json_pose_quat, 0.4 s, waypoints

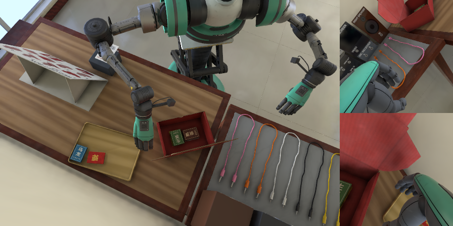R 516 -387 125, -1 -2 -100, 99 -16 -1, 78, tips 15 0 124, 21 93 125, 4 93 125, -13 93 122, -27 94 107. L 480 240 109, 12 -2 -99, -58 81 -9, 35, tips 15 -22 124, 21 -72 125, 4 -72 125, -12 -72 121, -27 -74 109. Base. Camera 720 -365 975, -32 9 -94, 19 98 3
{"right": {"position": [0.516, -0.387, 0.125], "rotation": [0.003, 0.763, 0.646, -0.010], "gripper": 0.078, "thumb": [0.015, 0.000, 0.124], "index": [0.021, 0.093, 0.125], "middle": [0.004, 0.093, 0.125], "ring": [-0.013, 0.093, 0.122], "little": [-0.027, 0.094, 0.107]}, "left": {"position": [0.480, 0.240, 0.109], "rotation": [0.055, -0.307, 0.950, -0.028], "gripper": 0.035, "thumb": [0.015, -0.022, 0.124], "index": [0.021, -0.072, 0.125], "middle": [0.004, -0.072, 0.125], "ring": [-0.012, -0.072, 0.121], "little": [-0.027, -0.074, 0.109]}, "base": [0.000, 0.000, 0.000]}

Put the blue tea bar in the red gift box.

{"right": {"position": [0.511, -0.543, 0.100], "rotation": [0.005, 0.845, 0.534, -0.028], "gripper": 0.077, "thumb": [0.015, 0.001, 0.124], "index": [0.021, 0.094, 0.125], "middle": [0.004, 0.094, 0.125], "little": [-0.028, 0.094, 0.108]}, "left": {"thumb": [0.016, -0.022, 0.125], "index": [0.022, -0.072, 0.126], "middle": [0.004, -0.071, 0.125], "ring": [-0.012, -0.072, 0.122]}}
